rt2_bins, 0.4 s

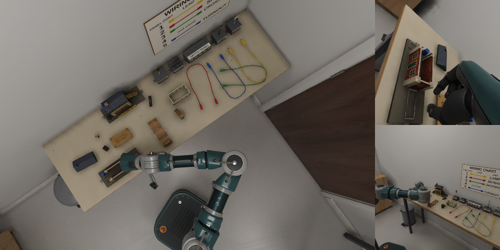R 478 -268 95, 26 -10 -96, 67 73 10, 9, tips 15 30 124, 15 63 125, 6 43 74, -10 40 66, -21 39 59. Base. Camera 276 -451 1277, 6 -9 -99, -84 -54 0

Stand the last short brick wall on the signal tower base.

0 114 105 129 119 115 75 232 128 128 128 128 128 128 128 128 128 128 128 128 128 128 128 128 128 128
